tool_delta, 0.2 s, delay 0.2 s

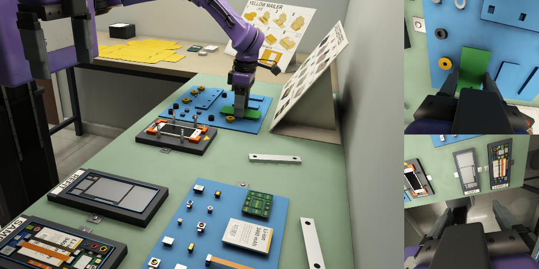R -221 151 533, 0 100 0, -34 0 -94, 94. L 134 389 931, 0 100 0, 32 0 95, 56. Base. Camera 411, 2 46 89, 100 -4 0

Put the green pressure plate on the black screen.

R500500500 L511482449500500500490 B500500500
